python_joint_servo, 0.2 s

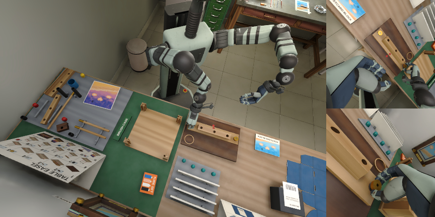R joints 132 -5 41 117 60 0 57, 462 -112 47, 0 0 -100, 78 -63 -1, 19, tips 11 23 104, 20 55 105, 5 54 104, -8 35 48. L joints 130 50 64 94 56 -52 33, 474 142 244, -32 -91 -27, -39 -14 91, 20, tips 12 -23 105, 18 -55 105, 3 -55 105, -10 -56 102. Torso joints 647. Base. Camera 687 -414 962, -38 17 -91, 34 94 3
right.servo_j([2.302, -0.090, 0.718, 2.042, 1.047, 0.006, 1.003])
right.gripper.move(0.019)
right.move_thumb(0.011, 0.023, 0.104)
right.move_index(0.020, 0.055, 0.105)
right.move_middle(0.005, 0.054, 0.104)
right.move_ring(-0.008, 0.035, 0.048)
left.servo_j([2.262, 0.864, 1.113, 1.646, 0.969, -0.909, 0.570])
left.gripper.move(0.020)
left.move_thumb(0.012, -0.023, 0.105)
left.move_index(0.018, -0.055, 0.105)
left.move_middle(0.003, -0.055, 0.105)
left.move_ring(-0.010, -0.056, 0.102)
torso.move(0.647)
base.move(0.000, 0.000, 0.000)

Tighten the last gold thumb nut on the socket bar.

right.servo_j([2.238, -0.179, 0.733, 1.837, 1.183, -0.292, 1.243])
right.gripper.move(0.004)
right.move_thumb(0.013, 0.029, 0.103)
right.move_index(0.019, 0.052, 0.104)
right.move_middle(0.006, 0.052, 0.104)
left.servo_j([2.261, 0.863, 1.114, 1.646, 0.968, -0.908, 0.571])
left.gripper.move(0.019)
left.move_index(0.018, -0.056, 0.105)
